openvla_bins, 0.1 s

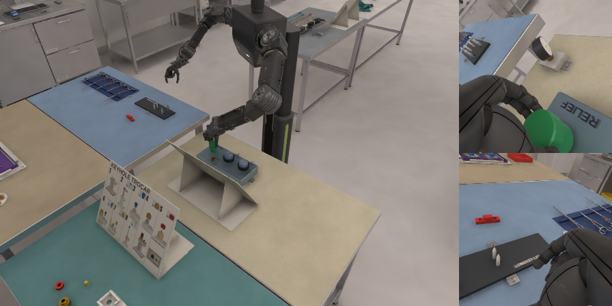R -343 -429 1969, -2 98 21, -100 -4 8, 32, tips 13 8 104, 13 70 105, 5 37 62, -8 34 55, -18 33 50. L -82 -48 1696, 2 78 63, 48 54 -69, 39, tips 15 -15 105, 20 -66 106, 5 -67 105, -8 -34 49, -18 -34 44. Base. Camera 1154, -2 -76 -64

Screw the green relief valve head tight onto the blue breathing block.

128 128 128 128 128 128 102 128 128 128 128 128 128 128 128 128 128 128 128 128 128 128 128 128 128 129 158 154 76 128 128 128 128 128 128 128 128 128 127 127 127 128 128 128 128 128 128
